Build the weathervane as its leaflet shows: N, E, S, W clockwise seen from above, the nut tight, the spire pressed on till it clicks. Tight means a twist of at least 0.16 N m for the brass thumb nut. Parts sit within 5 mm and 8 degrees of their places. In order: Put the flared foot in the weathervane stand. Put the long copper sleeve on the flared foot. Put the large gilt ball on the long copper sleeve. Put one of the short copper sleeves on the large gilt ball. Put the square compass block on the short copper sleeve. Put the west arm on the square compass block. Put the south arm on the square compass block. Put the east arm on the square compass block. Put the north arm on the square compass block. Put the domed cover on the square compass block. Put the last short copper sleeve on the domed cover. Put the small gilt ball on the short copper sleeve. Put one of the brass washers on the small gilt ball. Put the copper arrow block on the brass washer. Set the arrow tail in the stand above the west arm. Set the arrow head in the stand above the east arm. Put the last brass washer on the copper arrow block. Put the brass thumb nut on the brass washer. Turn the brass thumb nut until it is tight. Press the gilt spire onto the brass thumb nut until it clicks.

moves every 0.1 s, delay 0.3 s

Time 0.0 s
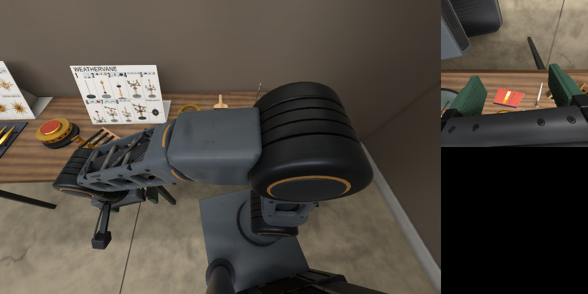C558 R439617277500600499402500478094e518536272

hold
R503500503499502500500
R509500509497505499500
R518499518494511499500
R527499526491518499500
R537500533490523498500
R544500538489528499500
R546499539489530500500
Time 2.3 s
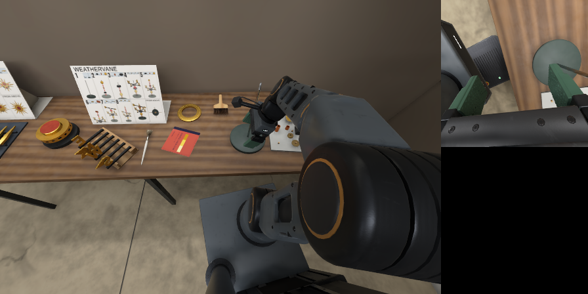C558 R529616341460590514517492598094e529535259

R564493517510532508500
R565492513511531509500
R566491510512531510500
R567491507513530510500
R566490505514528510500
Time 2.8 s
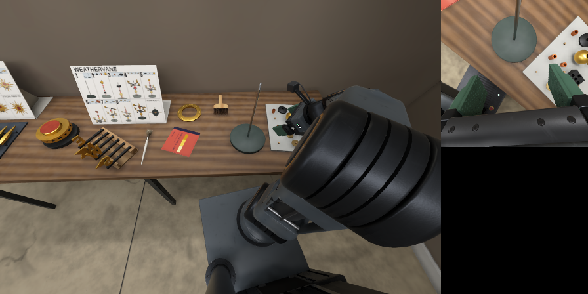C558 R564612351466577554572485567094e529534267

R567490502515528512500
R563491499514526511500
R557492497514522509500
R543493496511517506500
R529495497508511504500
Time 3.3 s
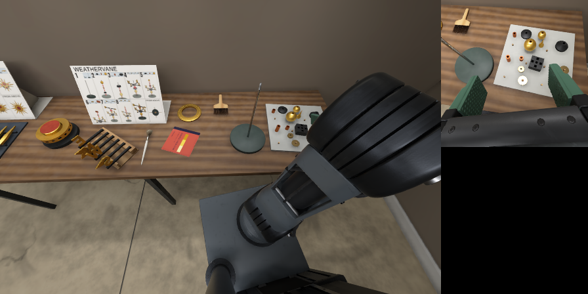C558 R600606352489554584598493517094e541535276

R515497499504506502500
R506500500
hold
R500500501501500500500
hold
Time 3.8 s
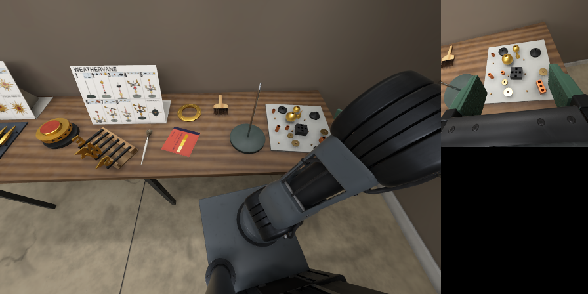C558 R615604351502543590600500498094e548536277

R500500500500500500480
R501502503499500500500
R504505509499500501500
R508511520498499502500
R513517530497499502500
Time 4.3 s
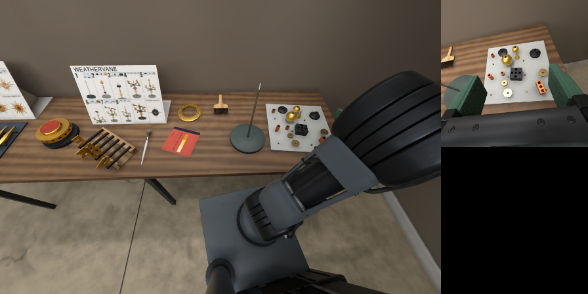C558 R615605351502542591600500498091e548536278

R516524539496499502500
R517530546496499502500
R518534549496500502500
R517536549496501501500
R516538549496502500500
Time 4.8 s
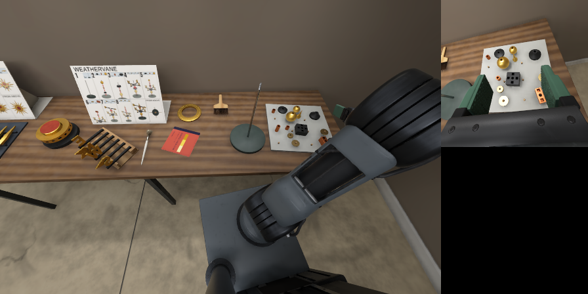C558 R622616369498548588600504500074e563543289

R515539548497502500500
R515538548498503499500
R515536549499503498500
R514532547500504497500
R512528542501504497500
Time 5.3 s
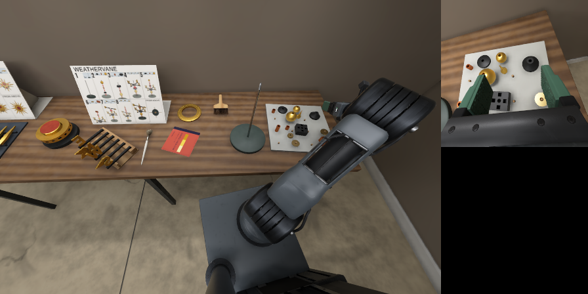C558 R630637397500554584600505497074e577561309

R509520532501503497500
R506513521501503498500
R503506512
hold
R501500500500501499500
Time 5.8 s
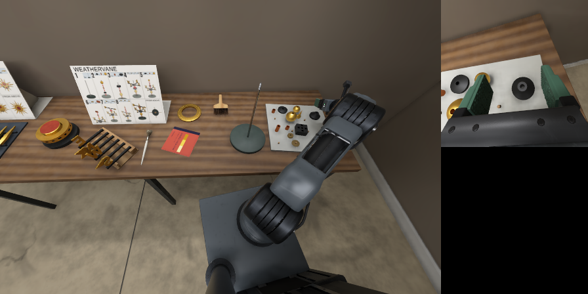C558 R636651416506554584600501492074e582579322

hold
hold
R500503501
R501507502501500500500
R502515503
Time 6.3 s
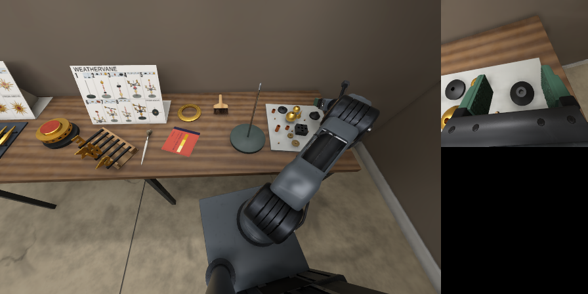C558 R636651418508553584600500491074e582580322

R503523503
R502530502
R501532501501500500500
R501529501
R501523500
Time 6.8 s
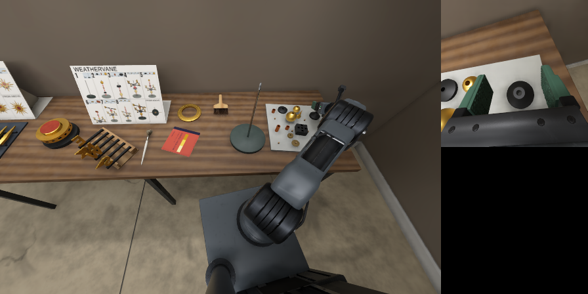C558 R637662419508553585600500491074e584588325

R500515500
R500508500
R500503500
hold
hold
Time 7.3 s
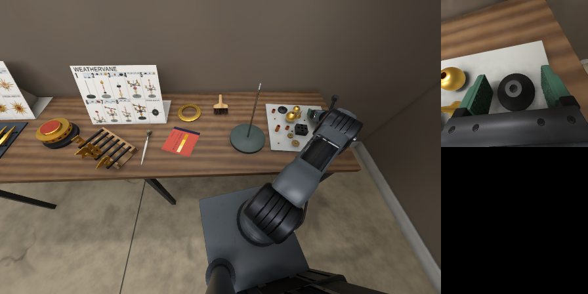C558 R637673419508552585600500491074e586597326

R500500500500500500460
R500500500500500500460
R500500500500500500460
hold
R500500500500500500460
R500500500500500500460
R500500500500500500490
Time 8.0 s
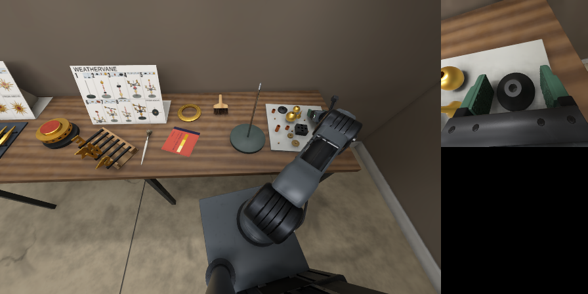C558 R637673419508552585600500491063e586597326

R500500500500500500490
R500500500500500500490
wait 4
R500497500
R499492500
R499481500500499500500
R497471500500498501500
R489462497500495501500
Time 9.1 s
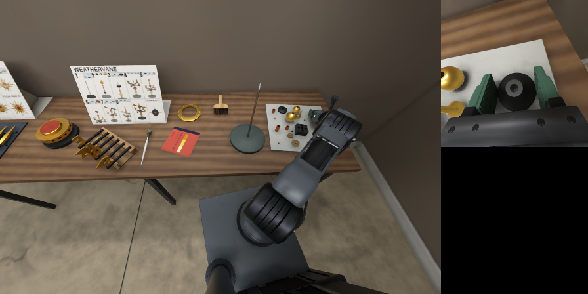C558 R637672419508552585600500491056e585595326

R479456494499491501500
R466454490499485502500
R456456486500481503500
R451459482500479503500
R449459480500478502500
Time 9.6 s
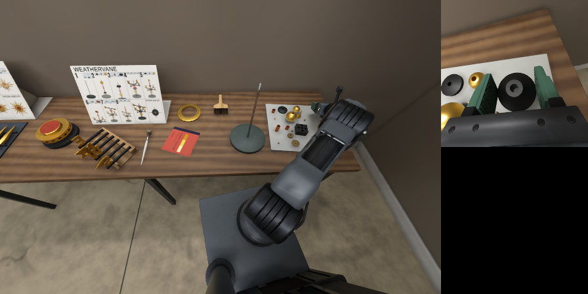C558 R630653417498552585600502501056e581578322

R449459478500477502500
R450459477501478501500
R451458476501478501500
R451458476501478501500
R452459475501479500500
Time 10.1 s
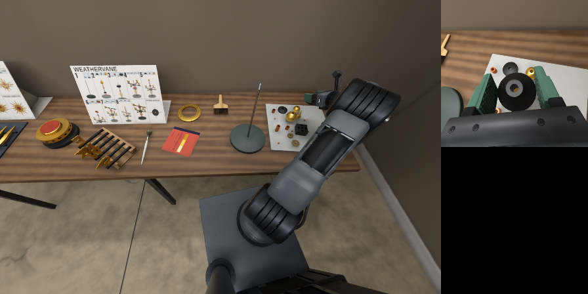C558 R604630406464551578592505540056e571558312

R451459474501479500500
R451460473501479500500
R452460473500478499500
R452460473500478499500
R452462473501479499500
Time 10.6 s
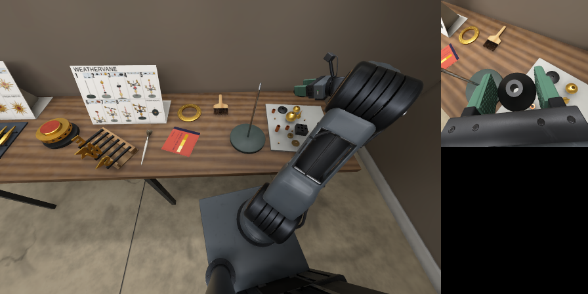C558 R577607393437550559569503572056e558545302

R457466474501481498500
R465471477501484498500
R475479483500488499500
R485487490500492500500
R493494496
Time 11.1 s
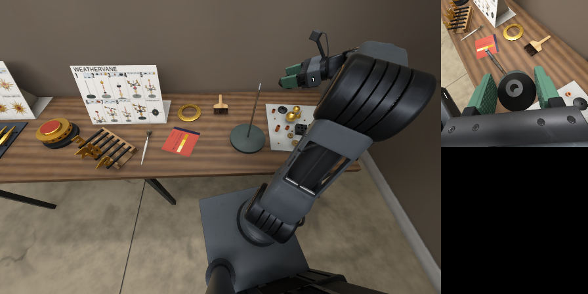C558 R552586378421552533539500592056e546538291

R498498499
hold
hold
R496501501
R492502503
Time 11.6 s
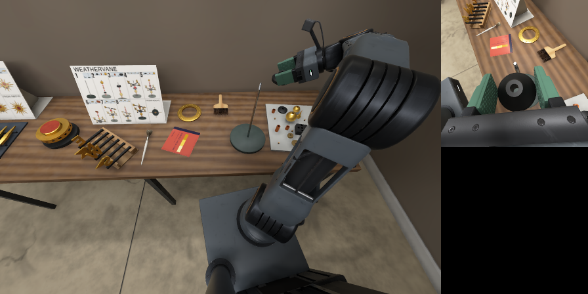C558 R546582374419552526530500595056e544537290

R485503505
R479504507
R476505507
R478506506
R484507505
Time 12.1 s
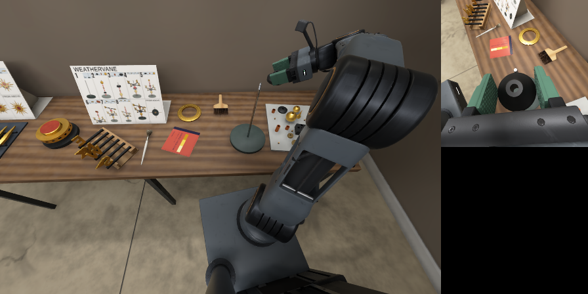C558 R540583376419552525530500595056e542537289

R490507503
R495510501
R498513501
R500519501
R501526500
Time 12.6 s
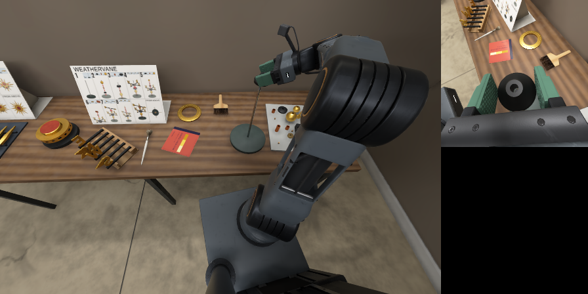C558 R532588379419552526530500595056e541537290

R501535500
R501542501500500500500
R500548502
R501552502
R501554502
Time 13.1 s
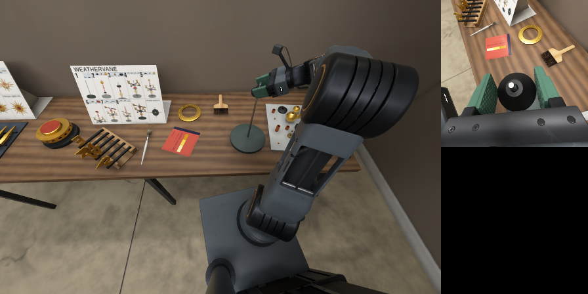C558 R532604379418552525530500596056e543539296

R501553502
R501554502
R501553503
R501553503
R501553503
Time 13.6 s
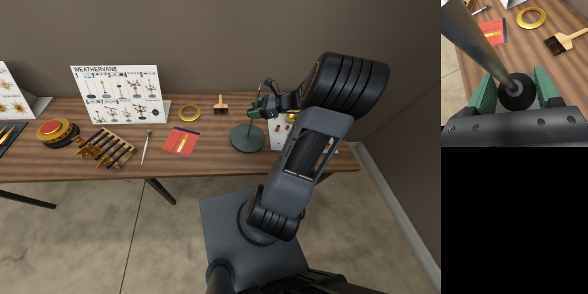C558 R532634379418552525530500595056e549547311

R501550503
R501546503
R501537503
R501527503
R501515503
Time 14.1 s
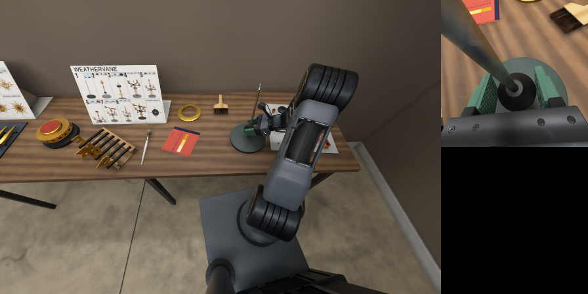C558 R532662379418552525530500595056e556562326

R501507503
hold
hold
hold
R501499503501500500516
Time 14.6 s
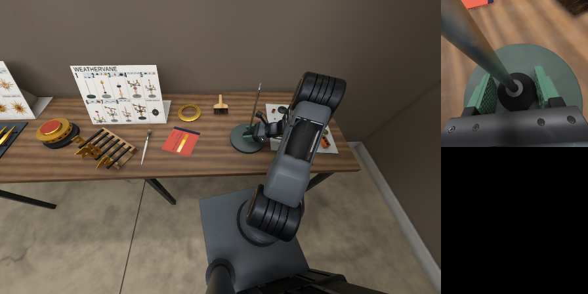C558 R532671379419552525530500595056e558568331

hold
hold
hold
hold
hold
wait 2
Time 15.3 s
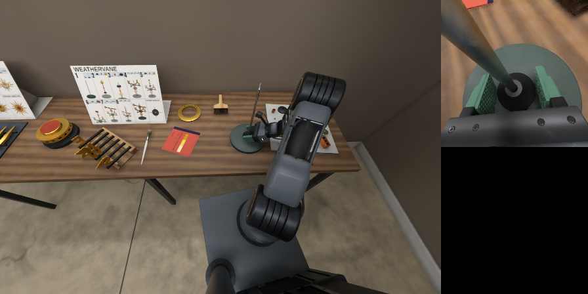C558 R532671379419552526530499595068e558568330

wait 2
R504498499
R509496497
R516492495
R522489495500501500465
R530486498500505500500
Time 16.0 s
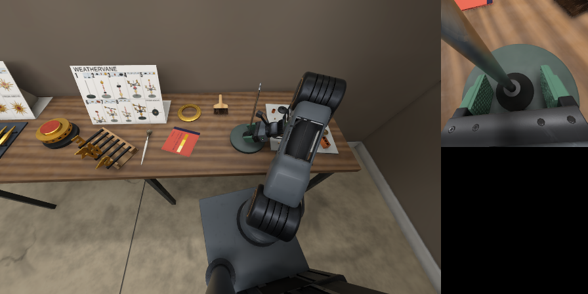C558 R533670379419552526530499595072e559568329

R535484503500510500500
R539483511500519500500
R543484520500526500500
R545487524501531500500
R545490525501532500500
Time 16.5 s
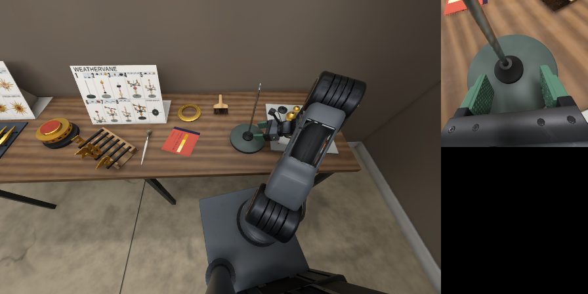C558 R549663379422552536541499591062e565563322

R538497519500527500500
R528504513499520500500
R516508507499512500500
R506508503500506500500
R502505502
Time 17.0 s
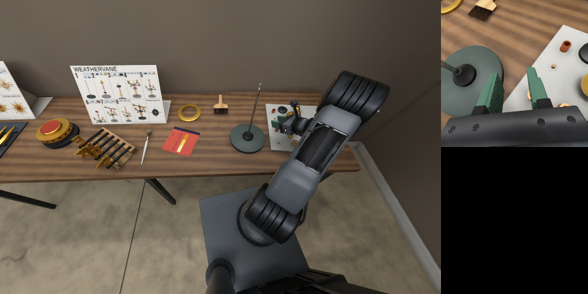C558 R572658390451552570582500558037e568561317

hold
R500500500
hold
R500501500
R500504500
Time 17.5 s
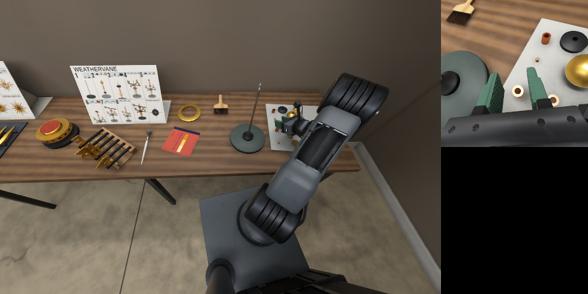C558 R575661391457552574586500551037e569562318

R500508500
R500513500
R500517500
R500517500
R500514499
R500509499
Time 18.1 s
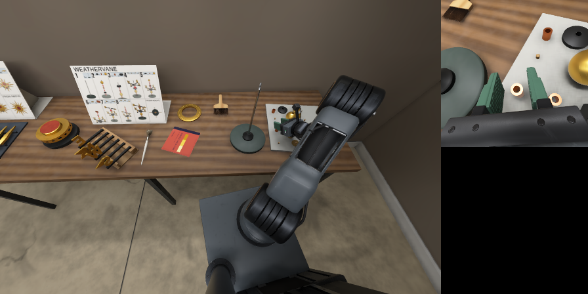C558 R575666391457552574586500551037e571566321

R501504500
hold
hold
R499500500499500500463
hold
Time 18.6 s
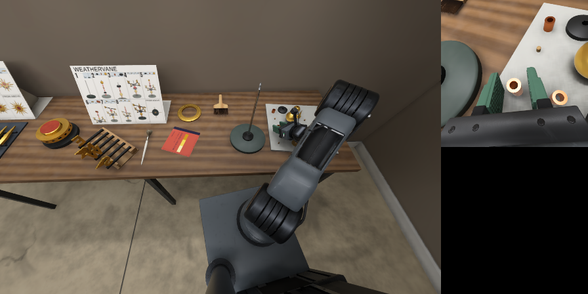C558 R575671391457552574586500551037e572569322

R500500500
hold
hold
hold
hold
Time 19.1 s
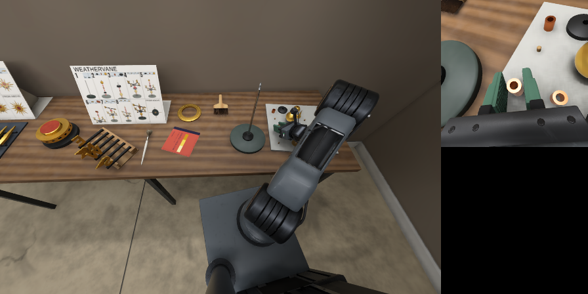C558 R575671391457552573586500551019e572569322

hold
R500498500
R500494500
R500484500
R499474500501500500500
R496464499501498501500
R492455498501496502500
